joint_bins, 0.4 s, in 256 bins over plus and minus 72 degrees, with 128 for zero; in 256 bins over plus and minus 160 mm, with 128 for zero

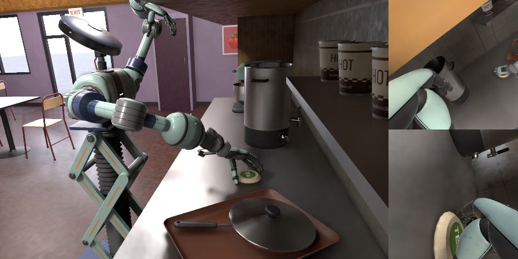R joints 96 37 -120 88 38 -30 28, 702 -194 910, 47 -33 -82, 61 79 3, 96, tips 14 -16 121, 21 110 123, 4 108 124, -12 107 121. L joints 160 32 -85 98 -59 107 -109, 302 100 1458, 0 0 -100, -100 0 0, 96, tips 15 12 123, 21 -106 124, 4 -106 125, -13 -107 122. Torso joints 419. Camera 718 -1185 1431, -20 93 -31, 98 20 -5

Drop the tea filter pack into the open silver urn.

128 128 128 128 128 128 128 216 127 134 129 128 120 128 128 117 128 128 118 128 128 128 128 128 128 128 128 255 128 128 128 128 128 128 128 128 128 128 128 128 128
